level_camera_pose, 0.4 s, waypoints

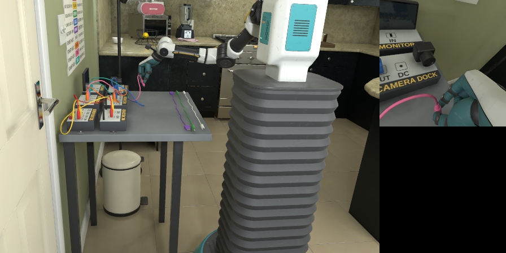R -224 407 1785, -12 96 -24, -78 6 63, 1, tips 15 35 124, 16 58 126, 6 45 64, -10 42 57, -22 41 52. Base. Camera 1338, 2 34 94, 100 -6 0
R444602696488596476422506563001t500500500i500500500m500500500r500500500l500500500 B500500500

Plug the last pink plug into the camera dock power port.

R439600696477590464420504560000t501509497i501491497m500500501r500500501l501500501
